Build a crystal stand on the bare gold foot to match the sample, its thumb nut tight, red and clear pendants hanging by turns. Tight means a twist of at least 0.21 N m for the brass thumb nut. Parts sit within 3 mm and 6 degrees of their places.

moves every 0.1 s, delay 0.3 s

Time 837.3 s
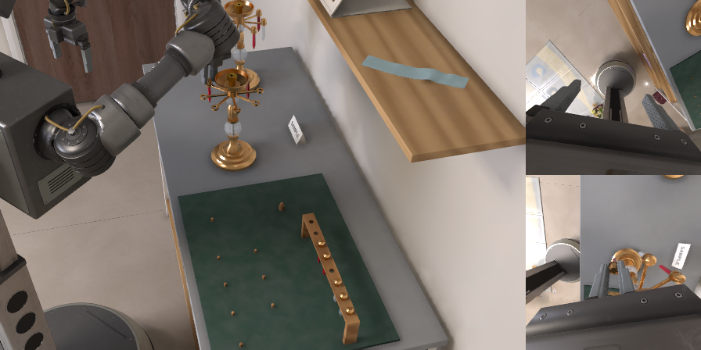C542 R465761642491598515584500554017e474679570 L376736625500600500582500442110e321649653

hold
R500502500500500500513
hold
hold
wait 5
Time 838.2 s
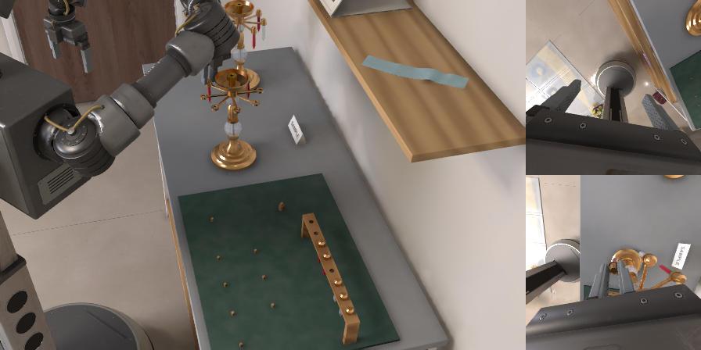C542 R465761642491598515584500554017e474679570 L376736625500600500582500442110e321649653

hold
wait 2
R501488498
R502475496
R504463494
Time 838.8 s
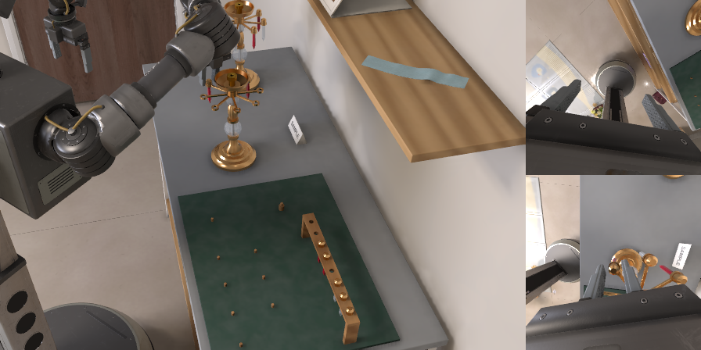C542 R465762642491598515584500554030e474679570 L376736625500600500582500442110e321649653

R505460492500501500500
R510464486500502501500
R517472479501504501500
R528481467502507502500
